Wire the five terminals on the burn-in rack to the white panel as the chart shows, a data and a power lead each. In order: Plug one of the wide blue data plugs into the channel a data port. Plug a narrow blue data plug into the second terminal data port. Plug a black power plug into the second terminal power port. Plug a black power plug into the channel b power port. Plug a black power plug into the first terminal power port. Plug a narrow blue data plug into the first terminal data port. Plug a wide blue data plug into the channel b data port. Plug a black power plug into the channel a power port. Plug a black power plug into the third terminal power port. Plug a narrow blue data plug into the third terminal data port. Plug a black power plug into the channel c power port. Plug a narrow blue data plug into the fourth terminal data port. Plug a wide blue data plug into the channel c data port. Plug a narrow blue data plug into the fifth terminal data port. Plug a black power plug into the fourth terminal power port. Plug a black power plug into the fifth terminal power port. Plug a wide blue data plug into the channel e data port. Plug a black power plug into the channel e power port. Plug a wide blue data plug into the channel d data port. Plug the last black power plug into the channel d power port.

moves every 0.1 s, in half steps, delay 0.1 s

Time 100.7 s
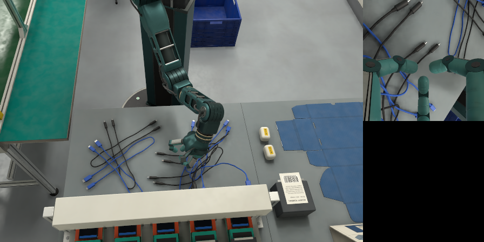C559 R506755368448585509472473592021t500481637i516509637m484509637e502727433

R500536500e500538498
R500520500e503530496
hold
hold
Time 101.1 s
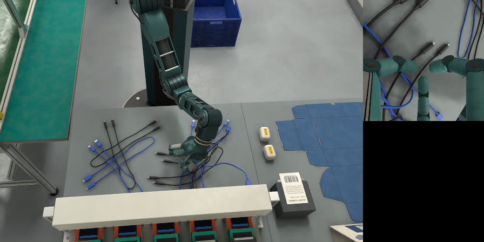C559 R506761368448585508472474592021t500481637i516509637m484509637e502733433

R500500500
hold
hold
R484512498500496500500
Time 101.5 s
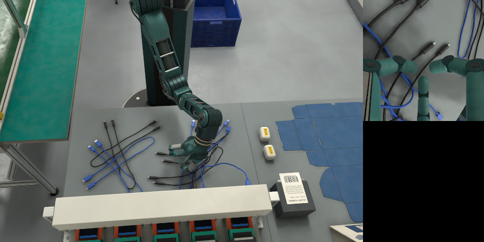C559 R506761368448585509472474592021t500481637i516509637m484509637e502733433

R468526497500492500500
R460538496500492500500
R464542497500492500500
R478536497
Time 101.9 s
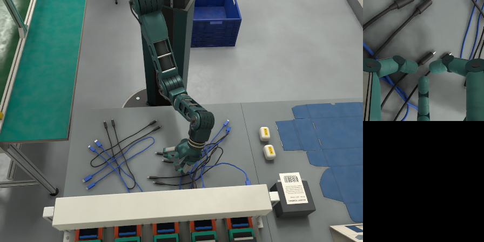C559 R499768367447585506467473591021t500481637i516509637m484509637e497738435

R492524499
R498512502
hold
hold
